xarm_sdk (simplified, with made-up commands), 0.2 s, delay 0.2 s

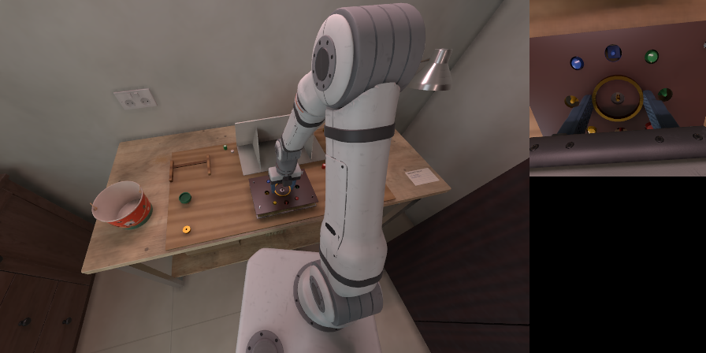R 419 120 887, 0 0 -100, 31 -95 -1, 67. Base. Head 5 54. Camera -3 156 1543, 58 5 -81, 8 -100 0
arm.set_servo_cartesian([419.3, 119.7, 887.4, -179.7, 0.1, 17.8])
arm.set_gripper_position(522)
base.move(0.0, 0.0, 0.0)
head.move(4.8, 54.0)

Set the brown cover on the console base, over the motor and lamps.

arm.set_servo_cartesian([418.9, 119.6, 885.4, -179.8, -0.4, 17.8])
arm.set_gripper_position(599)
base.move(-0.2, 0.0, 0.0)
head.move(4.7, 54.0)
